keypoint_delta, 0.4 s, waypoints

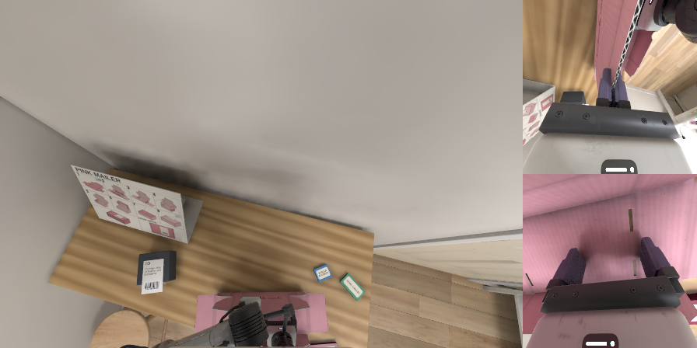R 67 955 -203, -1 88 47, 100 0 1, 88. L -28 736 -151, 0 100 -8, 1 -8 -100, 2. Base. Head 0 69. Camera 977, 0 93 36, 100 0 0

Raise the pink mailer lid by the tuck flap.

R500508500496499500505500500 L498526640501493471501497462 B500500500 E499500
